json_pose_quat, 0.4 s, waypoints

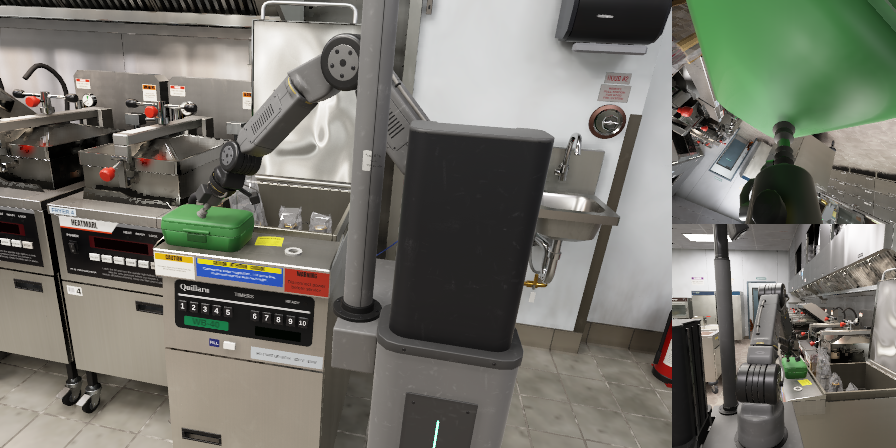R 210 590 80, 12 59 -80, -64 -57 -52, 40. Camera -791 66 466, 93 17 -34, 20 -98 5
{"arm": {"position": [0.210, 0.590, 0.080], "rotation": [0.313, -0.885, 0.341, 0.054], "gripper": 0.040}}

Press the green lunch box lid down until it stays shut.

{"arm": {"position": [0.211, 0.592, 0.070], "rotation": [0.311, -0.885, 0.341, 0.053]}}
